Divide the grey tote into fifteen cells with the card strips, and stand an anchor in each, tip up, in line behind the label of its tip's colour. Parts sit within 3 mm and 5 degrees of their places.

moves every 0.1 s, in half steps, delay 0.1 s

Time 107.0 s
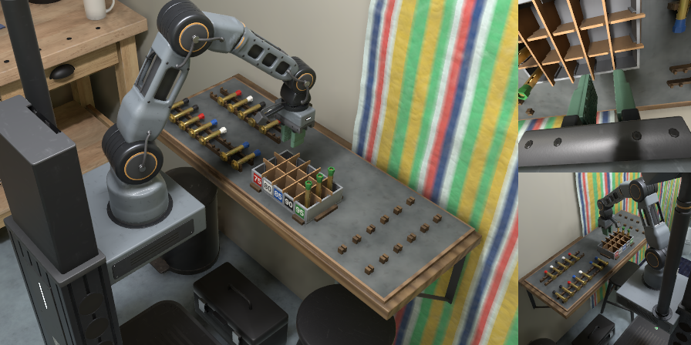C541 R529769600499600498434501575023e468672567

R475516599502500500504
R475516599
R475518599
R477518600
R477516600502500498503
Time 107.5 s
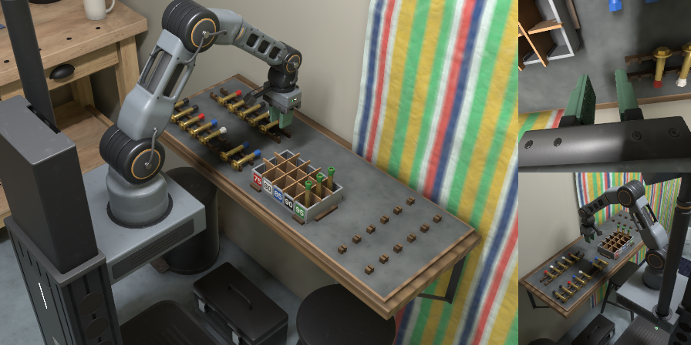C541 R521774630500600499434501575027e470679583

R478516598
R476516597
R478516598
R475516599
R475518599
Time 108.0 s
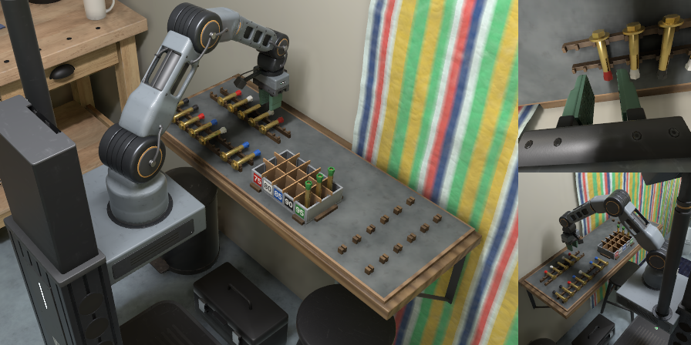C541 R515778654500600500434500575030e471688595

R479522592
R480524580
R486520557
hold
R499502504
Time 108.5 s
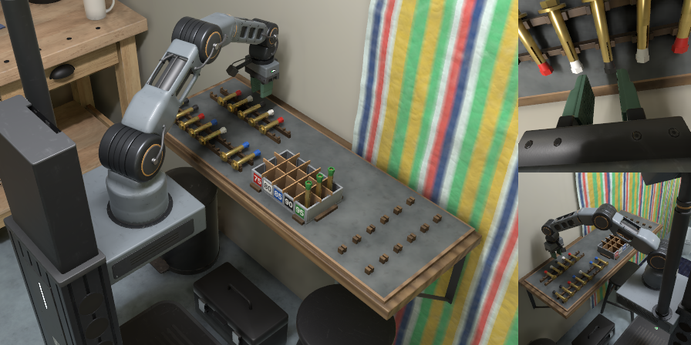C541 R509784677500600500434500575030e470704609

hold
hold
R507530505500500500497
R512560510500500500496
R511572508
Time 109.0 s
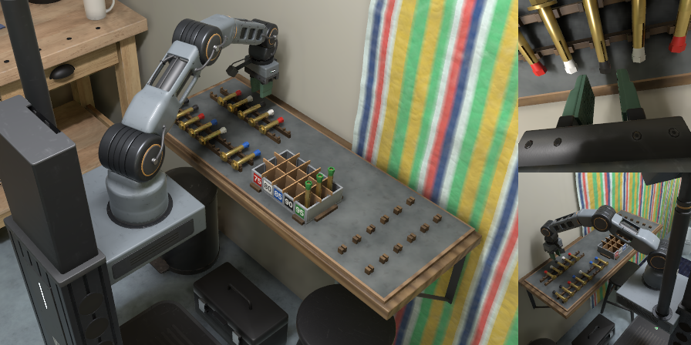C541 R510786678500600500434500575030e471706610

R504560503
R500534500500500500497
R500512500
R500500500500500500497
hold
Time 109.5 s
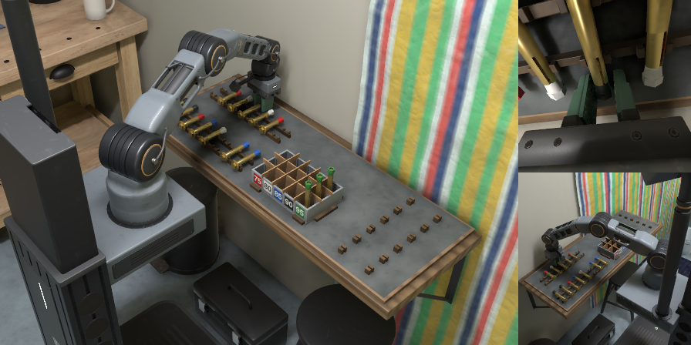C541 R511798679500600500434500575020e473714613

R500500500500500500497
hold
R500500500500500500497
hold
hold
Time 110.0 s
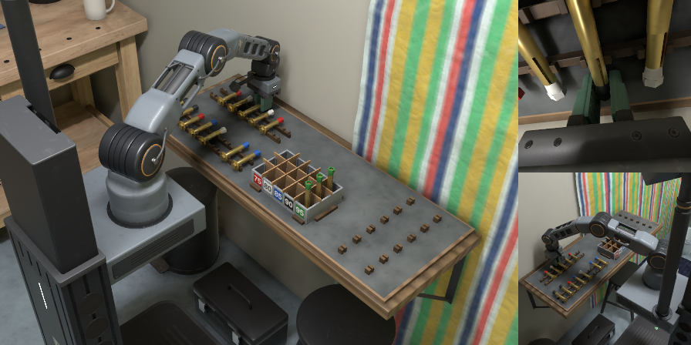C541 R511798679500600500434500575016e473714613

R500496500
R498480498
R493460493
R477438480
R461428467
R447436453
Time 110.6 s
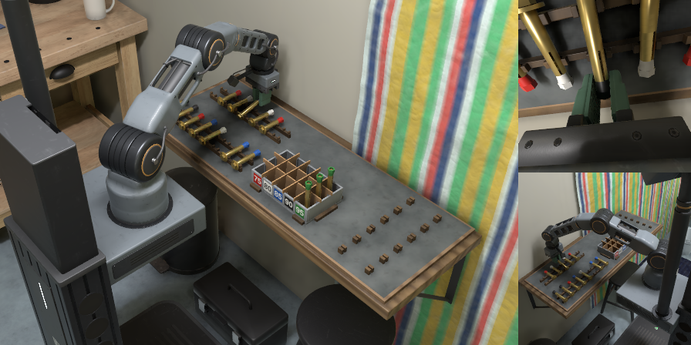C541 R508789676500600500434500575016e469702608

R438454445500500500500
R440476447
R447492453
R465502468
R483504483
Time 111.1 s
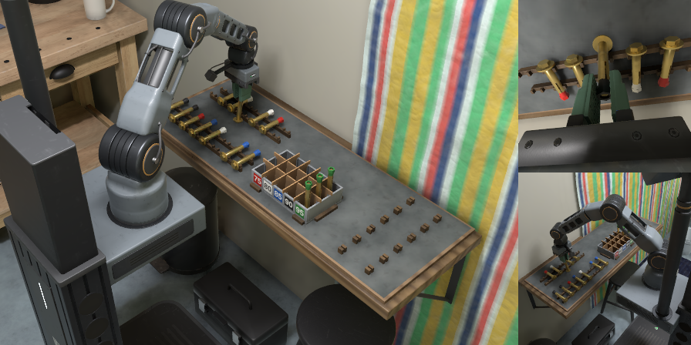C541 R494780664501600500434500575016e461686600

hold
R498502500
hold
hold
R502466500500500500494
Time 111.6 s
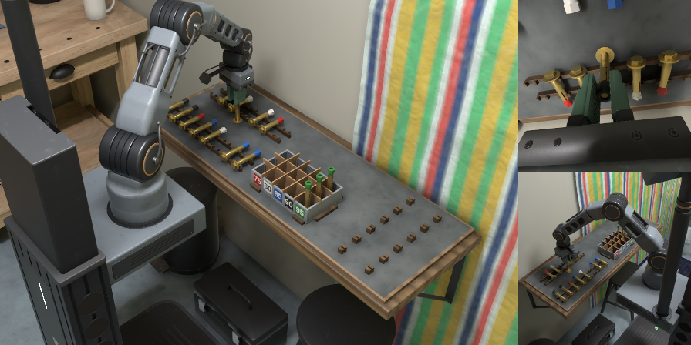C541 R492780661500600500434500575016e460685598

R505432495
R521420473500500500494
R537434447
R548460429
R554482418
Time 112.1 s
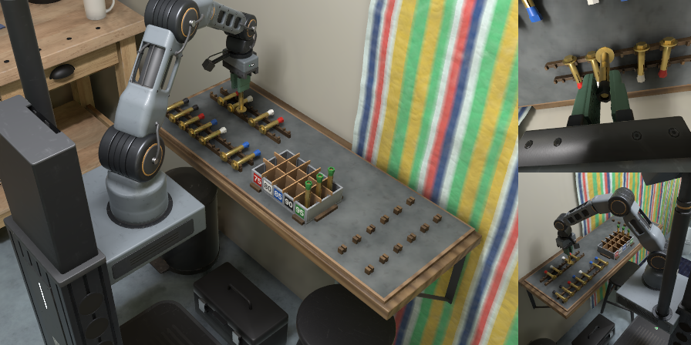C541 R496766655500600500434500575015e459678590

R557494416
R557496414498500502500
R557496412
R557496414
R557496416
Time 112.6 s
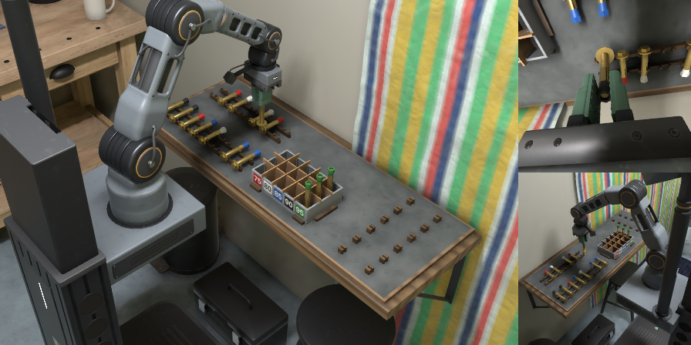C541 R513763630499600499434500575015e463672576

R557496414498500500500
R557496414
R557496414
R557498414498502500500
R559498415
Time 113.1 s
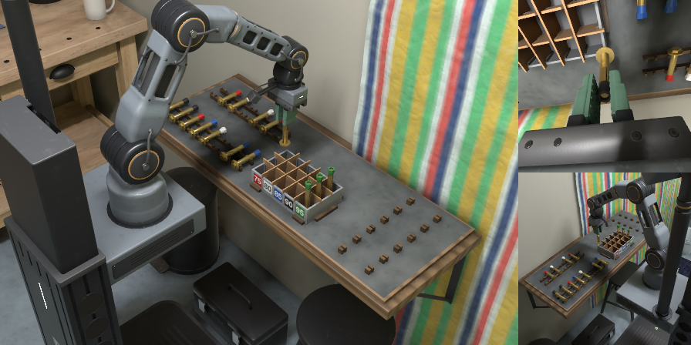C541 R527762609499600499434500575015e466671569

R561498417498500502500
R562498419
R559498429
R548498441
R528500466
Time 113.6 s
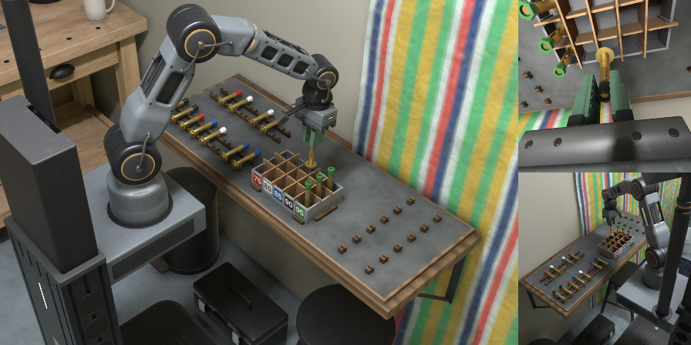C541 R544762585498600498434501575015e475674562

R510500489
hold
hold
hold
hold
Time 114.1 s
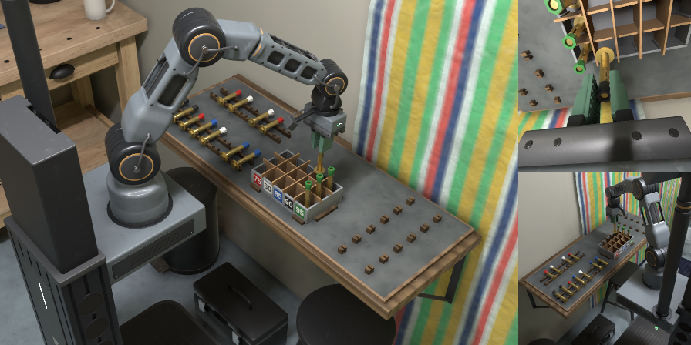C541 R546762582498600497434501575015e476674561

hold
R498500502
hold
R500498502
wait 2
R500522500
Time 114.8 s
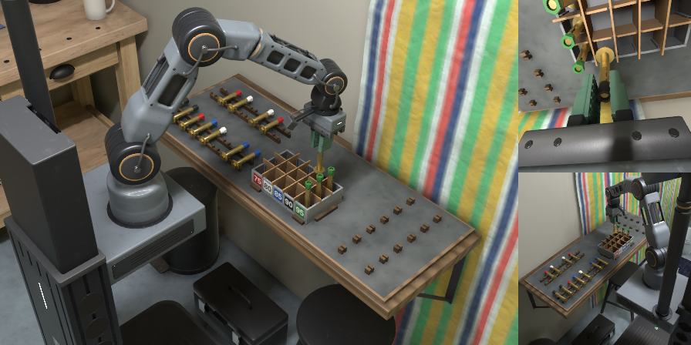C541 R546762583498600497434501575015e475674562

R500544500502500498500
R500562500
R500568498
R500556498
R500534500
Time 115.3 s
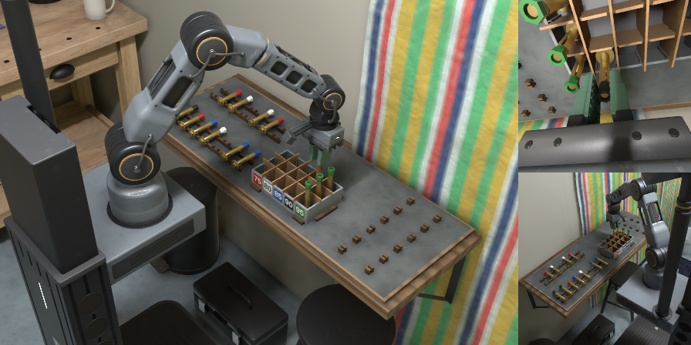C541 R546774583499600498434501575015e480678563

R498514500
hold
hold
R500500500500500500510
R500500500500500500508
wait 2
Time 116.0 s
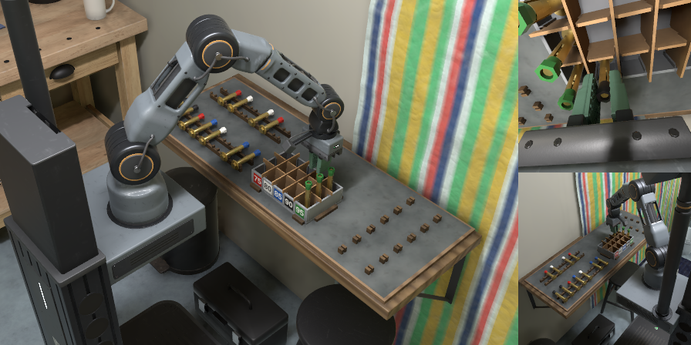C541 R546779583499600498434501575015e482679563

hold
hold
R500480502
R497444504
R481432519
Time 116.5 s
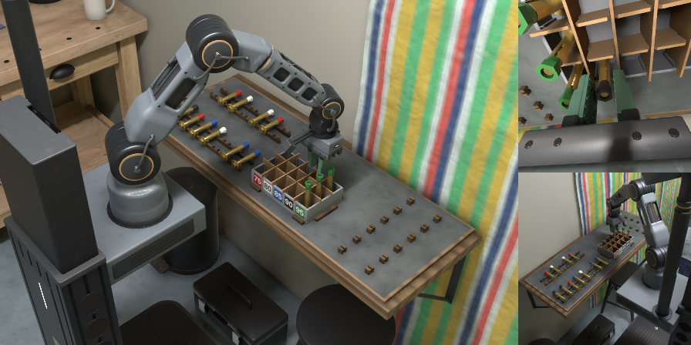C541 R546777583499600498434501575023e481679563

R456450545
R436480566
R429500575
R424510577
R424514578
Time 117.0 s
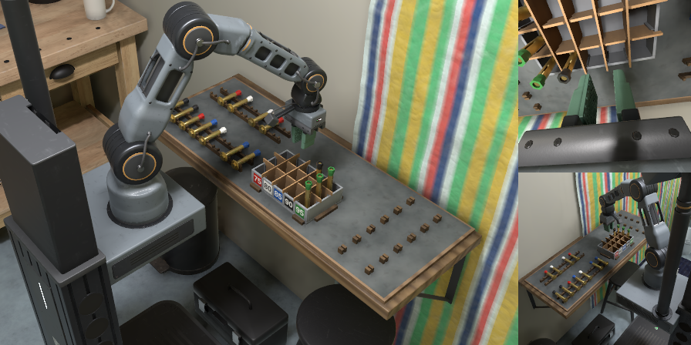C541 R534767595500600498434501575023e470672566

R426514577
R424514578
R426514577502500500503
R426514577
R424516577500500500504
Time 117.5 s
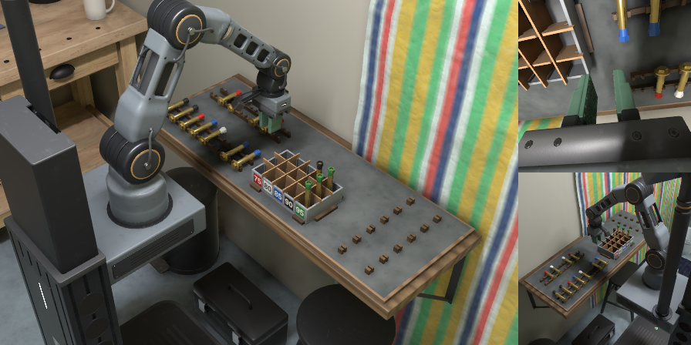C541 R511771619500600499434501575023e461671575

R424516578
R426514579502500500500
R426514577
R426514577502500500503
R426514579
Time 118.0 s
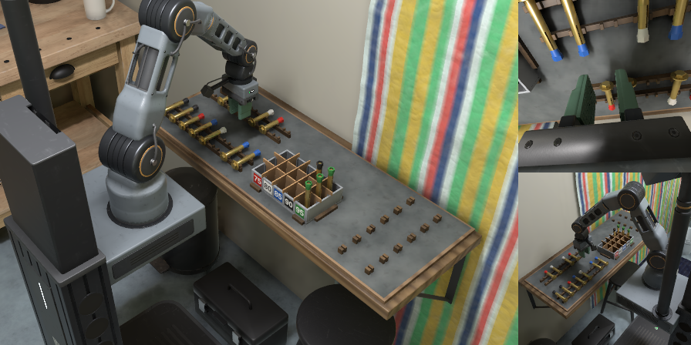C541 R490775640500600499434501575030e456674585

R426514577
R426516577502500500500
R426516577
R424516578
R429520573502500498500
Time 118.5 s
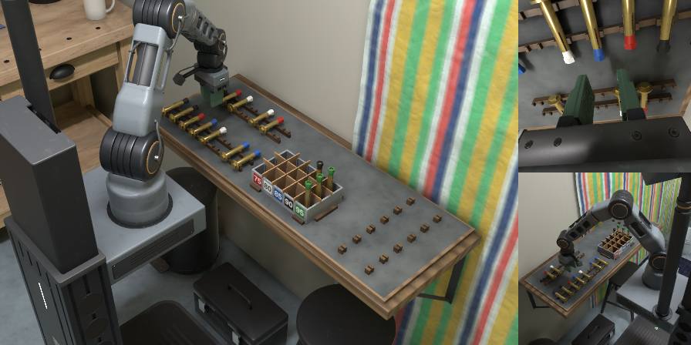C541 R472779659500600500434500575030e451679595

R438524565
R458520544
R483510519
hold
hold
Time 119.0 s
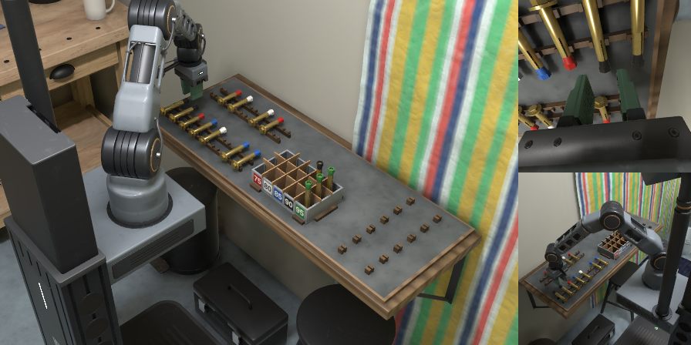C541 R458784673501600500434500575030e445686605

hold
hold
R502498500
hold
R502500500
R502500498
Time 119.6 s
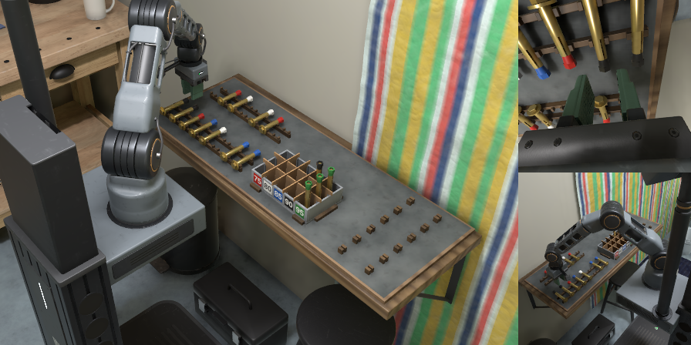C541 R459783673501600501434500575030e446686604

hold
hold
R505532505498500502497
R511562508498498502496
R509572506
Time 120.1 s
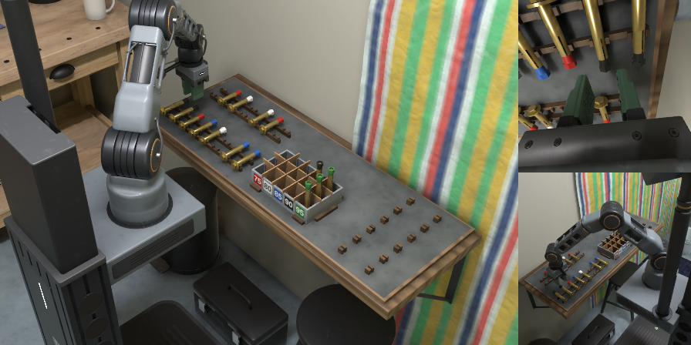C541 R460788673500600500434501575030e447690608

R504562501
R500536500
R500512500500500500497
hold
R500500500500500500497
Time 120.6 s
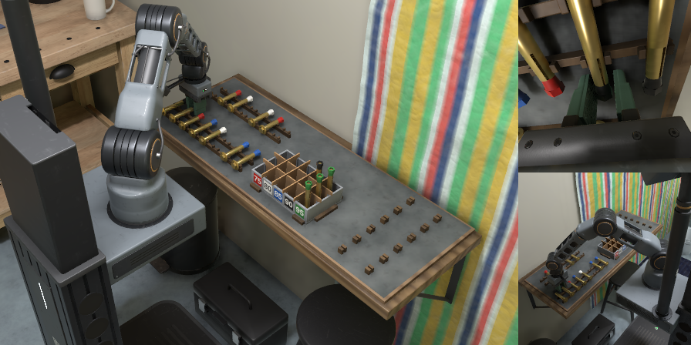C541 R460799674500600499434501575023e448695611

hold
R500500500500500500497
hold
R500498500502500500497
hold
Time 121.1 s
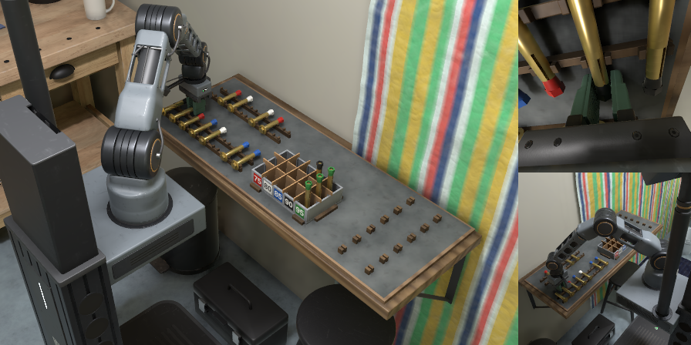C541 R460799674500600500434500575015e448694611

hold
hold
R500496498
R498480498
R493462493
R479440480
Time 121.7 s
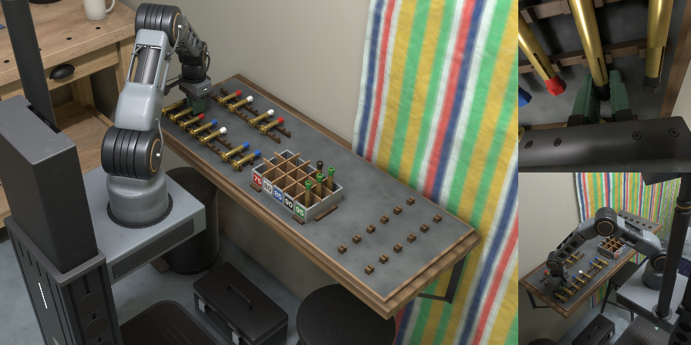C541 R460796674500600500434500575016e447692609

R461430467
R445436452
R438454445
R440476447
R449492455
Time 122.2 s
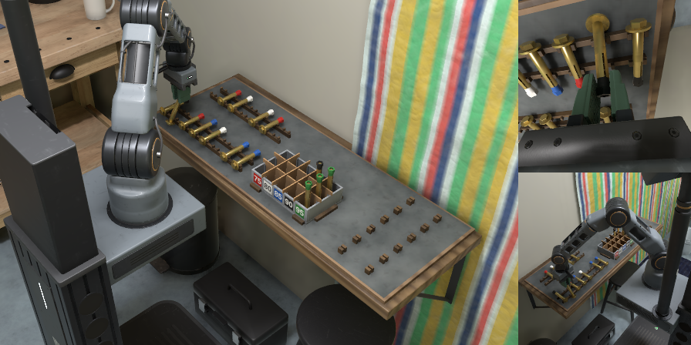C541 R449781664500600501434500575016e441680598

R465500468
R483504483
R493504493
hold
hold
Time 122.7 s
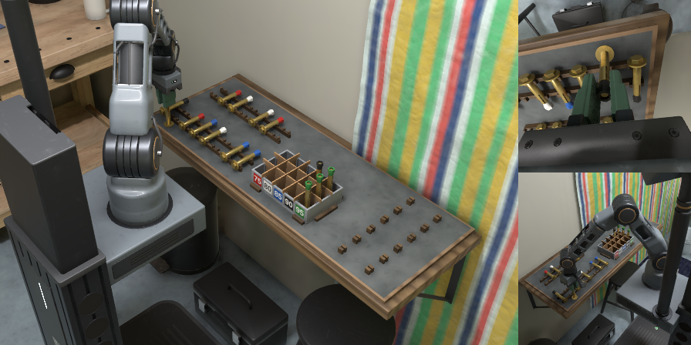C541 R441780657500600501434500575016e438676593

hold
R502464500498500500494
R506426499
R527414482500500500494
R553430460
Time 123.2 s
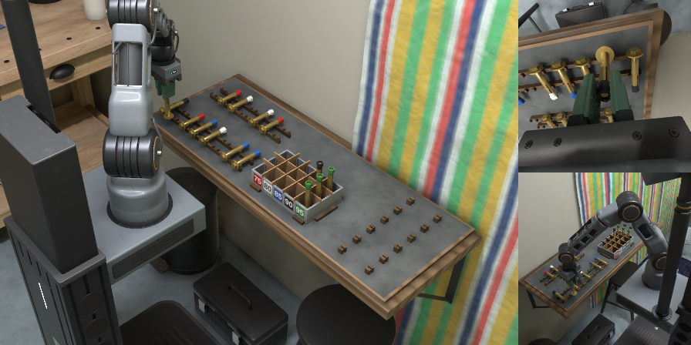C541 R443768655500600500434500575016e438671586

R572458443
R584484435
R589496432
R589498432
R589498432
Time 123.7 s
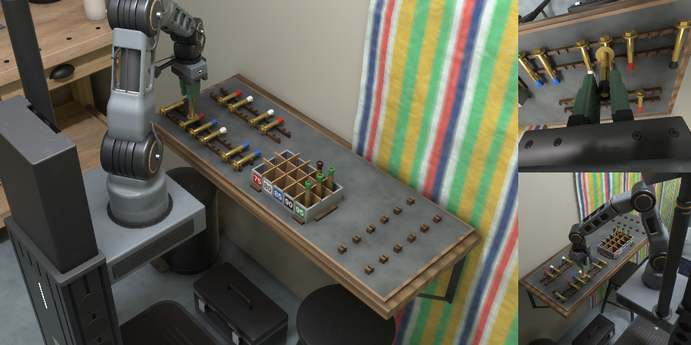C541 R463763640500600500434500575015e442667574

R589500432
R589500432
R589498432498502500500
R589498432
R589500432
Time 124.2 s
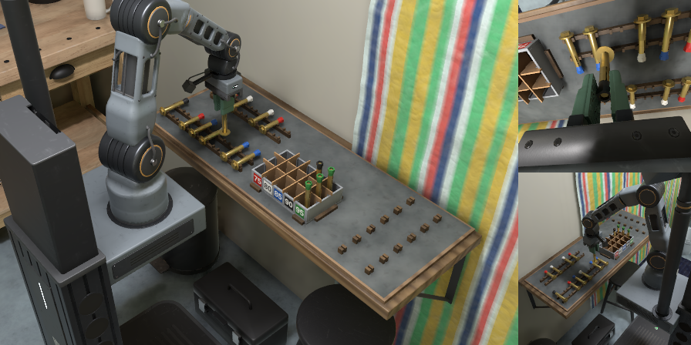C541 R489762619500600499434500575015e447665564

R591500430
R589498432
R591498430
R591500430
R591500430
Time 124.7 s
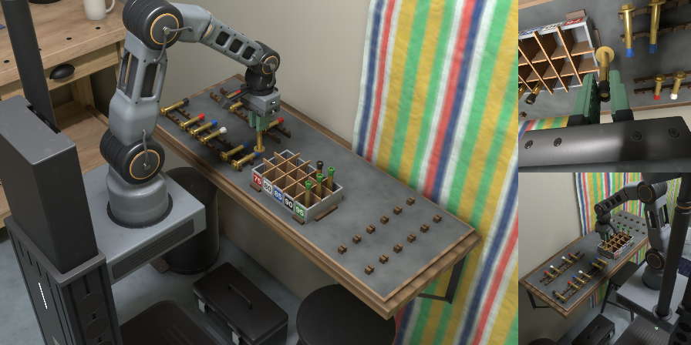C541 R513762600500600499434501575015e455666562

R589500430
R587500429
R583500427500500500500
R573500429
R559500437
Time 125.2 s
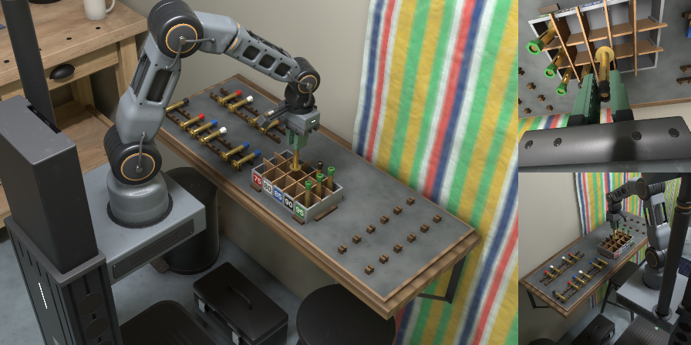C541 R533762583499600499434500575015e464668560

R535500461
hold
R502500500
hold
hold
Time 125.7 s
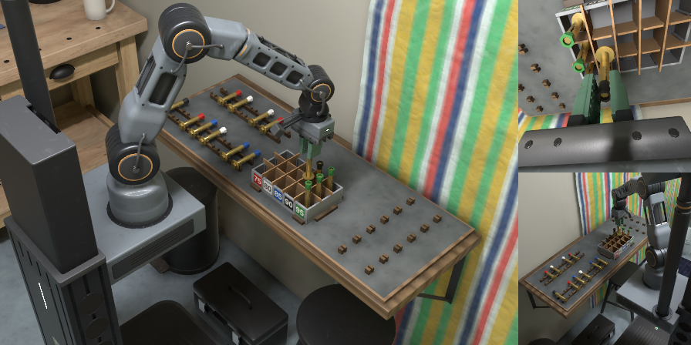C541 R539762576500600499434501575015e469670558

hold
hold
R498500502
hold
R500500500
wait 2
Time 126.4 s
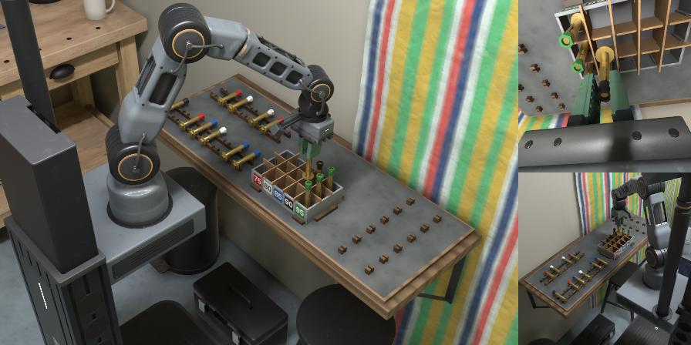C541 R539762576500600499434501575015e469670558

R500520500
R500544500
R500562498
R498568498
R498554500
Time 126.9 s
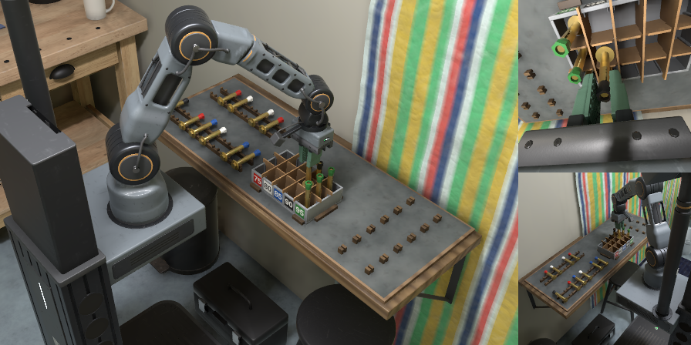C541 R539772576500600499434501575015e475673559

R500536500
R500516500
hold
hold
R500500500498500500510
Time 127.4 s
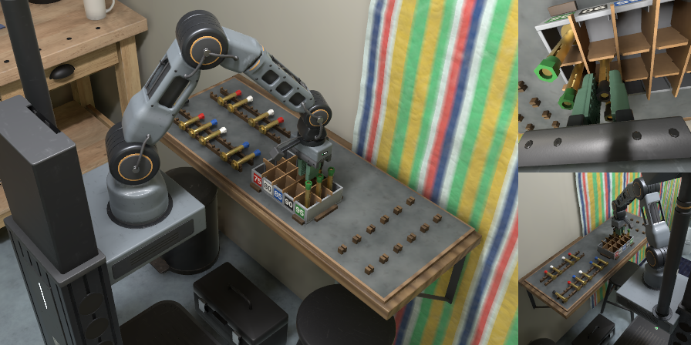C541 R539779576500600499434501575015e477675560

R500500500498500500508
hold
hold
hold
hold
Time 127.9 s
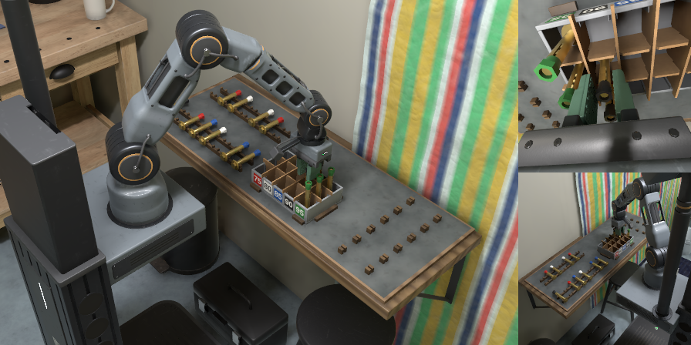C541 R539779576500600498434502575023e477675560

R500480502
R497444504
R483432519
R459450548
R441478571
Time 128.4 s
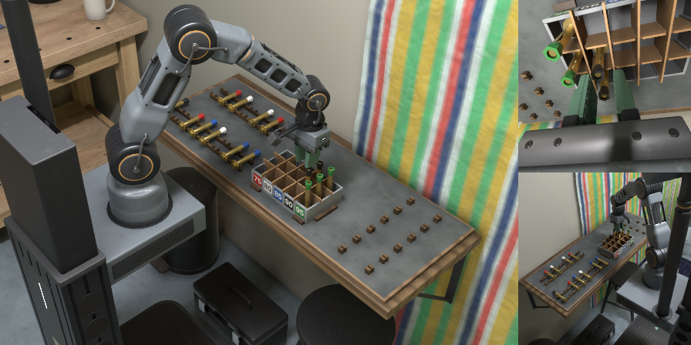C541 R535768581500600498434502575023e469670560

R432498582
R432510582
R431514584
R431514584
R429512583502500500500
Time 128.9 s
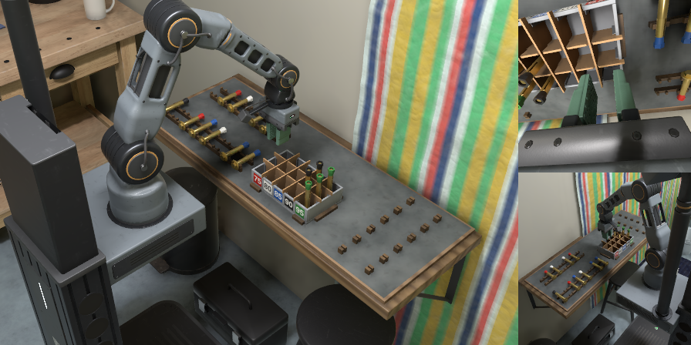C541 R518769601500600498434502575023e462669565

R429514583502500500503
R432514582
R431514584
R431514584502500500500
R431514584
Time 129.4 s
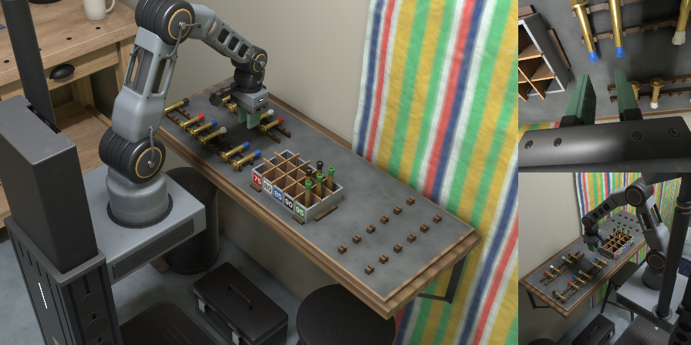C541 R499772624500600498434502575026e457669573

R431514586
R431514586502500500503
R431514584
R432514582
R431514584
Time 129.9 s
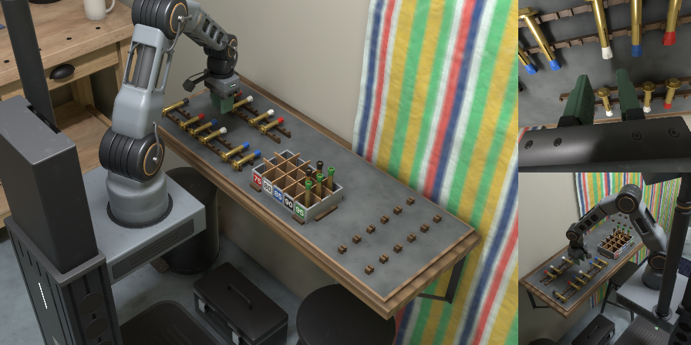C541 R478776649501600499434501575029e452675588

R431514584
R431514586
R431516584
R432516582502500500500
R436518577
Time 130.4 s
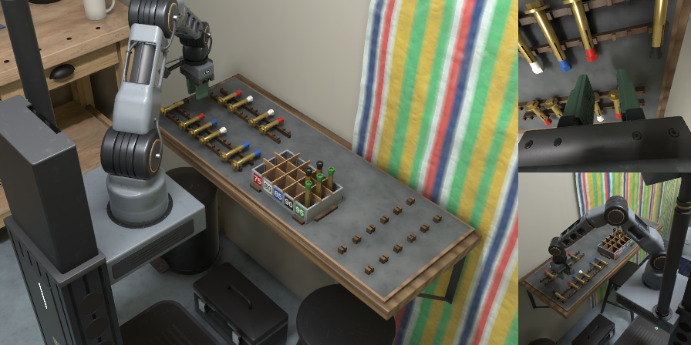C541 R459780671500600499434501575029e446684602

R444524568
R459522548
R482510523
hold
hold
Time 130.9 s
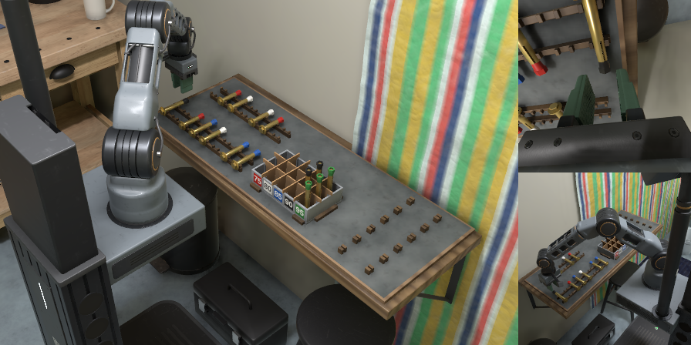C541 R450783682500600500434500575029e442691610

hold
hold
R507532505500500500497
R512562510
R511572508
R504562503500498500496
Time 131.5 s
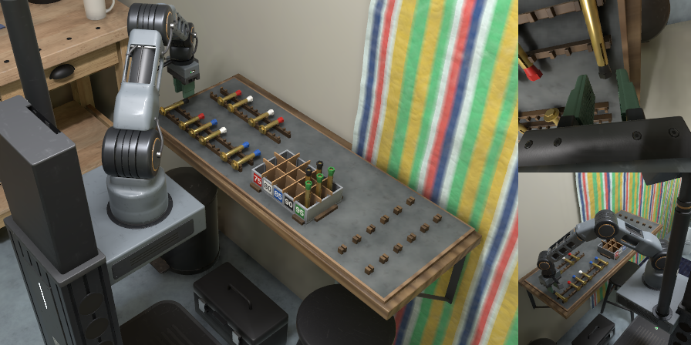C541 R452792683500600500434500575026e443697614

R500536500
R500512500500500500497
hold
R500498500500500500497
R500500500
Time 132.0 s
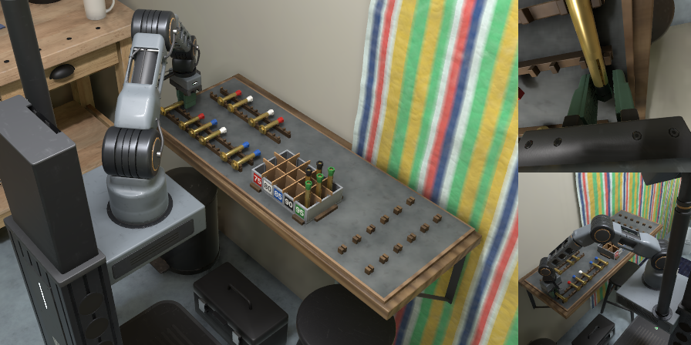C541 R452799683500600499434501575019e444700616

R500500500500500500497
hold
R500500500500500500497
hold
R500496500
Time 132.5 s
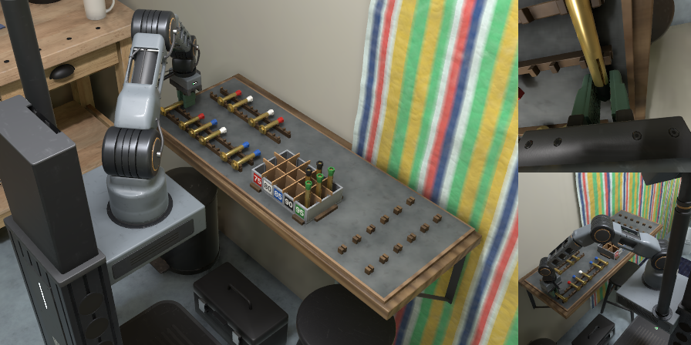C541 R452799683500600499434501575016e444700616

R498482498500500500496
R493460493502500500509
R477440480
R461428467
R447436453498500500500
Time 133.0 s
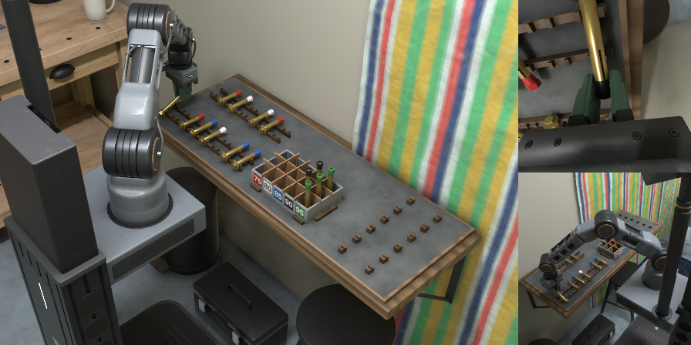C541 R448787679500600501434500575016e441690609

R438454445
R440476447
R449494455
R467502468
R483504483
